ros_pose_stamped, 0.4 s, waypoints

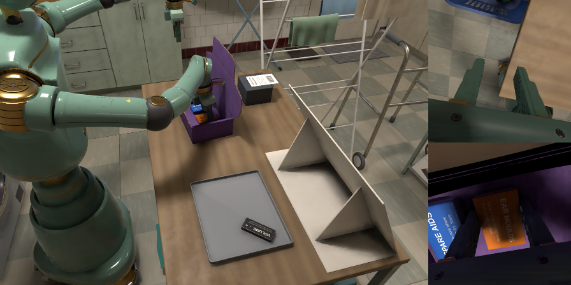R 596 -51 18, 12 0 -99, 3 -100 0, 49. L 581 315 181, 0 1 -100, -6 -100 -1, 38. Base. Camera 324 -924 726, 24 70 -68, 95 -32 0
right_pose: {position: {x: 0.5958, y: -0.0508, z: 0.0183}, orientation: {x: -0.998, y: -0.013, z: -0.061, w: 0.001}}
right_gripper: {position: 0.0487}
left_pose: {position: {x: 0.5808, y: 0.3148, z: 0.1810}, orientation: {x: -1.000, y: 0.031, z: -0.001, w: 0.003}}
left_gripper: {position: 0.0376}
base: {forward: 0.0000, left: 0.0000, turn_left: 0.000}

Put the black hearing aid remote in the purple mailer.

right_pose: {position: {x: 0.5957, y: -0.0512, z: 0.0200}, orientation: {x: -0.998, y: -0.013, z: -0.061, w: 0.001}}
right_gripper: {position: 0.0626}
